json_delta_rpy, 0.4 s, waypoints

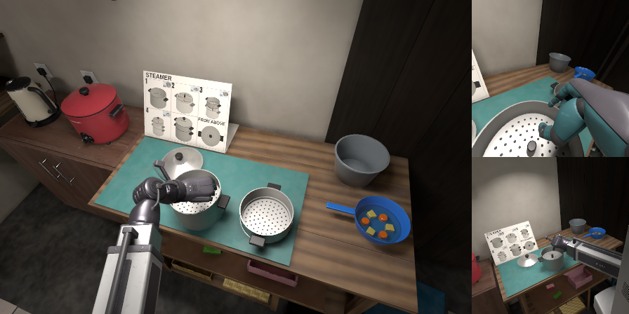R 600 325 160, 38 27 -89, 72 -69 10, 18, tips 15 22 121, 15 74 123, 6 36 85, -9 31 77, -19 32 69. Base. Camera 319 -100 889, 46 45 -77, 63 -77 -7

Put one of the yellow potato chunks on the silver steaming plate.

{"arm": {"position": {"x": 87.4, "y": -123.0, "z": 15.6}, "rotation": {"roll": -0.7, "pitch": -17.8, "yaw": -8.3}, "thumb": {"thumb_x": -0.3, "thumb_y": 0.2, "thumb_z": 0.0}, "index": {"index_x": -0.1, "index_y": 0.0, "index_z": 0.2}, "middle": {"middle_x": 0.1, "middle_y": 0.3, "middle_z": 1.4}, "ring": {"ring_x": -0.4, "ring_y": 0.5, "ring_z": 0.9}, "little": {"little_x": 1.0, "little_y": 0.7, "little_z": 1.6}}}
